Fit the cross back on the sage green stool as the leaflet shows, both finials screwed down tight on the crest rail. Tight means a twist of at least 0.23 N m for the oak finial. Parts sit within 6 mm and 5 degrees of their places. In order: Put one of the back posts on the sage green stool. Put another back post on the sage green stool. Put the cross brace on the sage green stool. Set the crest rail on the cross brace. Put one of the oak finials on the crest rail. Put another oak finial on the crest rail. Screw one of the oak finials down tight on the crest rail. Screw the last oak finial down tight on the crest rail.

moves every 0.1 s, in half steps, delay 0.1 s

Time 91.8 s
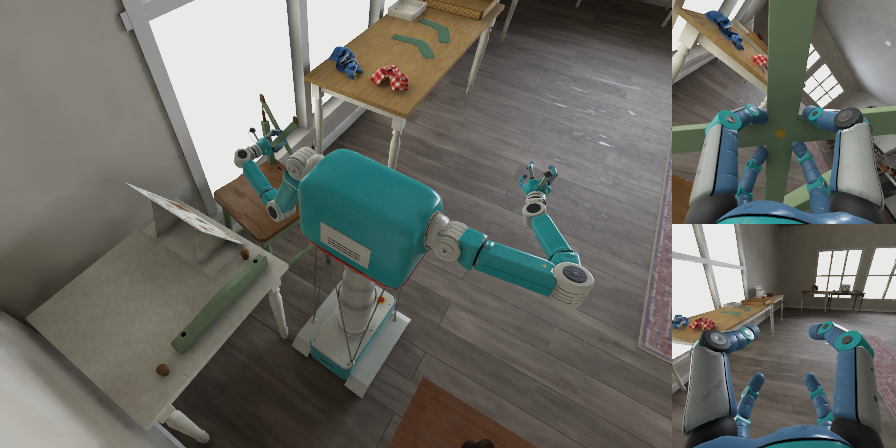C552 R679736489535499594567570475073t500457623i543500623m500543623r457500623e653723369 L439786592574500567500400500057t500535622i530500622m500465622r480500624e446804503

L515554513t499483494i478501492m485526490
L513554512500500500500t499483494i478501492m485526490
L511546512t499483494i478501492m485526490
L508534509t499483494i478501491m485526490
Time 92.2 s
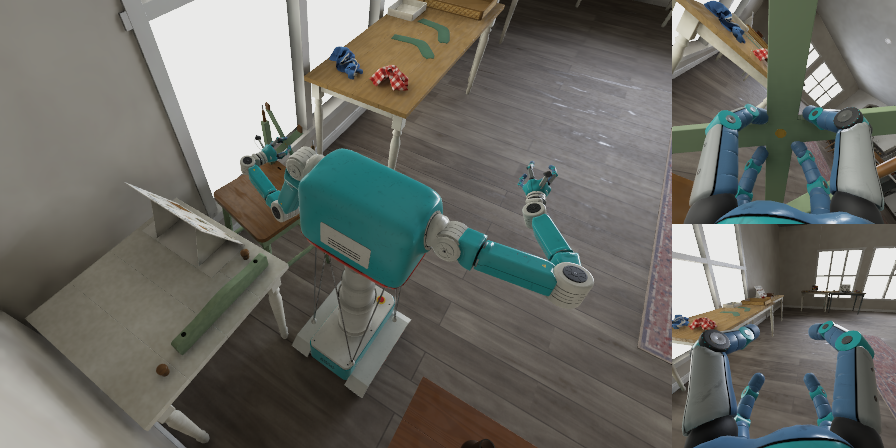C552 R679736489535499594567570475073t500457623i543500623m500543623r457500623e653723369 L443799595575500566500400500057t500535622i530500622m500465622r480500624e448805504

L505516504t499483495i478501492m485526490
L502502501t499483495i478501492m485526490
Lt499483495i478501492m485526490
Lt499483494i478501492m485526490
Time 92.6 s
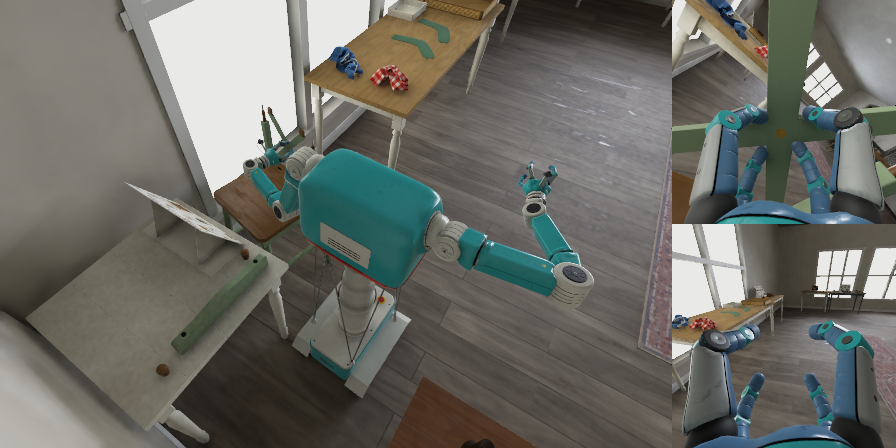C552 R679736489535499594567570475073t500457623i543500623m500543623r457500623e653723369 L444803596575500567500400500057t500535622i530500622m500465622r480500624e449805504

L498498499t499483494i478501492m485526490
L500508500t499483494i478501492m485526490
L500518500t499483494i478501492m485526490
L502522501t499483495i478501492m485526490
